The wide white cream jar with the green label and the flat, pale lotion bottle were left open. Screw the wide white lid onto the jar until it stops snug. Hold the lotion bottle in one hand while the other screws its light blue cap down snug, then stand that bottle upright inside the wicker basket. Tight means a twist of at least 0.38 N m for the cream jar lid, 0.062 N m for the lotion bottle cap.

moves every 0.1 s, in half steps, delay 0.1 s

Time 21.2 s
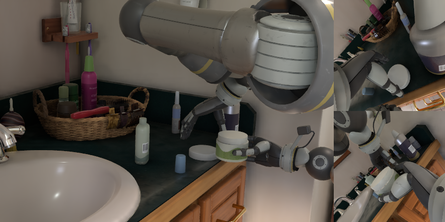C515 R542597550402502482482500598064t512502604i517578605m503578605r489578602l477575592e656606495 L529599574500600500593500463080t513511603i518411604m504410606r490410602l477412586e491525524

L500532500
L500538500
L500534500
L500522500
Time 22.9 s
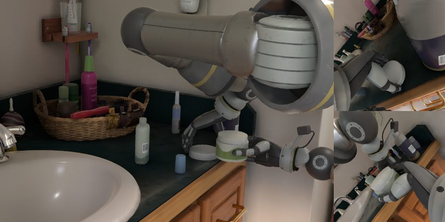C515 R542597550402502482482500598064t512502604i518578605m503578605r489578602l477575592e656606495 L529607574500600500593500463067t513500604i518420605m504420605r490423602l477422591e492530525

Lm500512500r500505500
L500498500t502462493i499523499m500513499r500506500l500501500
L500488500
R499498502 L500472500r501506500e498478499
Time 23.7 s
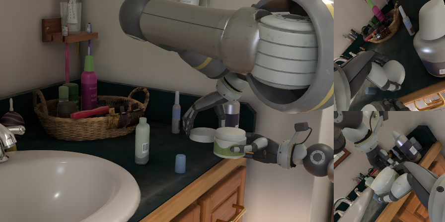C515 R541596553402502482482500598064t512502604i518578605m503578605r489578602l477575592e654607495 L529594574500600500594500466064t513497605i518420605m503420605r489424602l477425591e491523523

R481476541e458512521 L511400493500486500500e506440495
R480476542e459512527 L515408491497480500500e521426499
R481476541e461510531 L519436489493480499500e531428506
R484478541e466510531 L517468491488482499500t500462493e533446510
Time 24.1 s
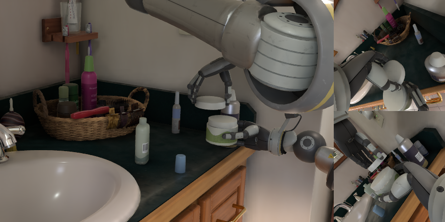C515 R537591561402502481481500598064t512502604i518578605m503578605r489578602l477575592e645610499 L531573572500600499597500477064t513497605i518420605m503420605r489424602l477425591e492509522

R484482533501500498500e471508528 L512498491487488497500e523480513
R488486526e476504522 L506514495487492497500
R493492515 L502514497
L503504500497500500500
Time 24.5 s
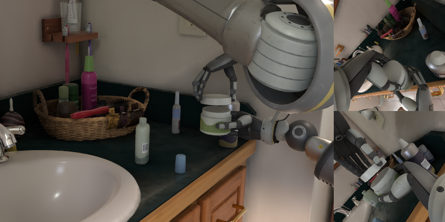C515 R534587568402502481481499598064t512502604i518578605m503578605r489578602l477575592e639611505 L534573570502600490599497486064t513497605i518420605m503420605r489424602l477425591e497504524

hold
L500500500
hold
hold
L500506500
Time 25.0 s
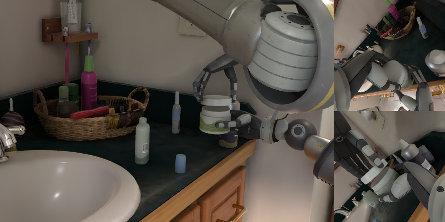C515 R534587568402502481481499598064t512502604i518578605m503578605r489578602l477575592e638611505 L534573570502599490599497485064t513497605i518420605m503420605r489424602l477425591e498504525

L499510502
L499512502
L500510500
L502506494
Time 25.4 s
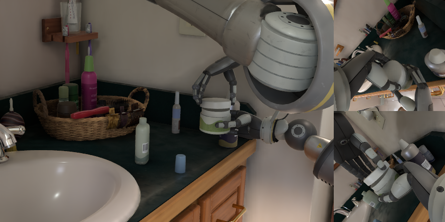C515 R534587568402502481481499598064t512502604i518578605m503578605r489578602l477575592e638611505 L534575570502599490599497485064t513497605i518420605m503420605r489424602l477425591e498505525

R500498500 L504502488
L501500488507500501500
Rt503538494 L501502493513500503500
L501504496513500503500
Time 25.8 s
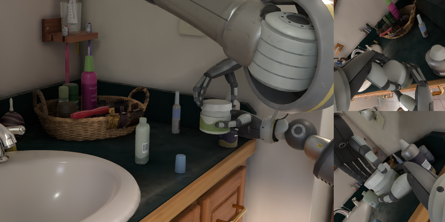C515 R534587568402502481481499598064t512501604i518578605m504578605r489578602l477575592e638611505 L534576569502600492599497485064t513497605i518420605m503420605r489424602l477425591e497505525

L501506498512500501500
L500506503
R500500500 L499504504
L499502504
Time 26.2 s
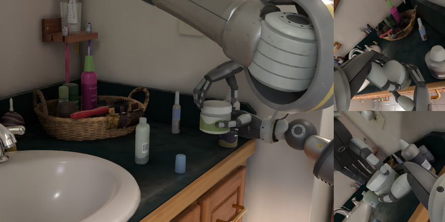C515 R534587568402502482481499598064t513501604i518578605m504578605r489578602l477575592e638611505 L534577569500600500599500485064t513497605i518420605m503420605r489424602l477425591e496506524

hold
L500500500502500501500
hold
hold
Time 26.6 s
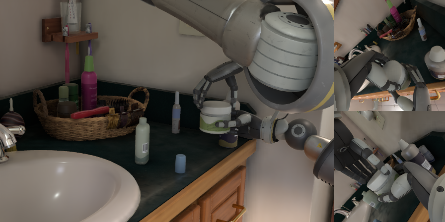C515 R534587568402502482481499598064t513501605i518578605m504578605r489578602l477575592e638611505 L534577569500600500599500485064t512497604i518421605m503420605r489424602l477425591e496506525

L500504500
L500508500
L500508500
L500504500500504500500
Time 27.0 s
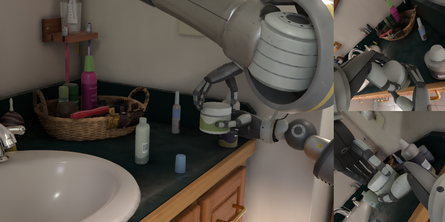C515 R534587568402502481481500598064t513501605i518578605m503578605r489578602l477575592e638611505 L534578569500600500599500485064t512497604i518421605m503420605r489424602l477425591e496506525

L500504500500524500500
R500498500500498500500 L501502498500548500500e483486479
R500498500500496500500 L501502498500572500500
R500498500500494500500 L501502498500590500500
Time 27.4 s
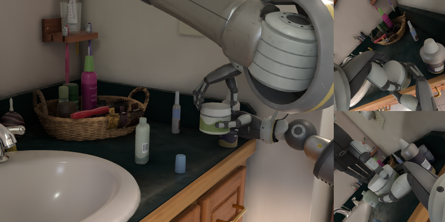C515 R534587568402502481481500598064t513502605i517578605m503578605r489578602l477575592e639611506 L534578569500600500592500462064t512497604i518421605m503420605r489424602l477425591e495505523

R500498500500494500500 L501502496500598500500e448492437
L501502496500600500500
R500498500502496501500 L501502496500598500500i498523500m502512500e449500425
R500498500500494500500 L499502494500598500500
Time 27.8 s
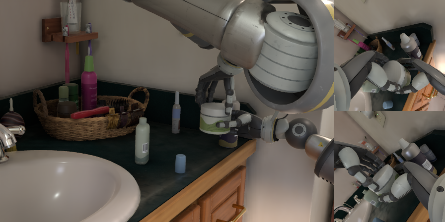C515 R534587568403502478477500597064t513502605i517578605m503578605r489578602l477575592e640612509 L535579568500600500545500411064t512498604i518421605m503420605r489424602l477425591e484503510

R500498500500494500500 L498502496500600500500e464498432
R500500500500496500500 L498504496498596499500
R499498502500496500500r501493501 L498502499500578500500e496472472
L498502499500558500500
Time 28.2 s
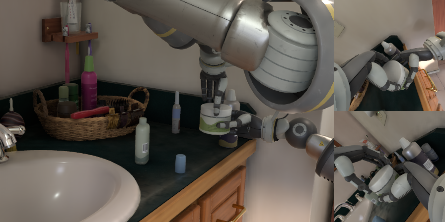C515 R534587568403502474474500597064t513501604i517578605m503578605r489578602l477575592e642611513 L535579568500600499477499403064t512497604i517420605m504420605r489424602l477425591e477502497

R502498501500498500500 L500502497500548500500e517462501
R500498500500498500500r501494500 L497502498498546499500e508480499
R500498500500496500500 L497502500500546500500e488526496
L497504500500548500500e469572491
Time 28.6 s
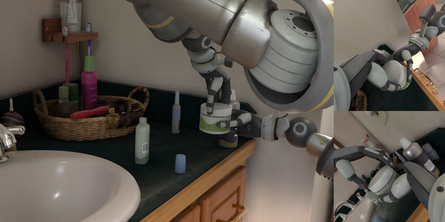C515 R534587568404502472472500596064t512502604i517578605m503578606r489578602l477575592e643611514 L534578567499600500444499417064t512497604i517420605m504420605r489424602l477425591e479496495

R499500502500498500500 L497504500498550499500e466590491
R500498500500498500500 L497500498498550499500e474592495
R501498498500496500500 L497502498499564502500e484598508
R500500500500494500500 L497504498499584502500
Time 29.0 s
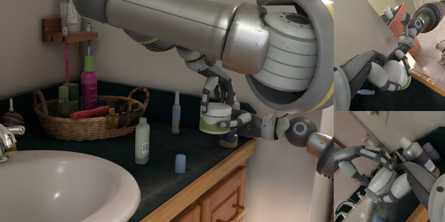C515 R534587568404502471471500596064t513502604i518578605m503578606r490578602l477575592e644611516 L534579567499600500418499443064t513497604i517420605m504420605r489424602l477425591e473512493

L494504501497596500500
R502498501502496501500 L496502502498600499500
R503498500500494500500 L497502500498600499500e536520568
R502498501500494500500 L497502500499600502500
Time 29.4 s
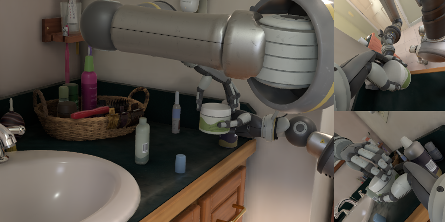C515 R534587568406502467467499594064t512502604i518578605m503578606r490578602l477575592e646611520 L533579567500600500400500509064t513497605i517420605m504420605r489424602l477425591e475525502

R500500503500494500500 L496502502499600502500
L496502502499600502500e550496569
R500500500500496500500 L498502503499600502500e554482564
R502498501500494500500 L500500503499598502500
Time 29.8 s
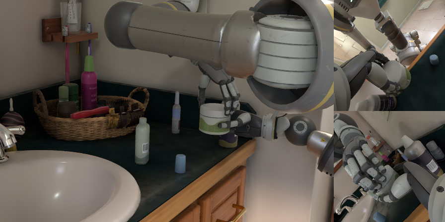C515 R534587568407502464464500593064t512502604i518578605m504578606r490579602l477575592e648610524 L533579568500600501432499573064t513497604i517420605m504420605r489424602l477425591e484527517

R502498501500494500500 L500500503499598502500e550476549
R500500500500496500500 L500502503500598503500e551450542
R500498500500496500500 L500500503500586503500e542450530
L500500503500568500500t497462492m501512499r502506500
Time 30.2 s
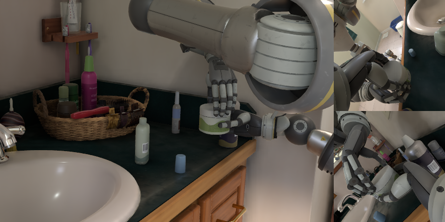C515 R534587568408502461461499592064t512502605i518578605m504578606r490579602l477575592e649610527 L533579569499600501496499600064t516497605i516420605m503420605r489425602l477425591e495520527

R501500498500496500500 L499504502500542500500
L497502500500518500500t492462492i501524499r503505500
Lt489462492
Lt487462492
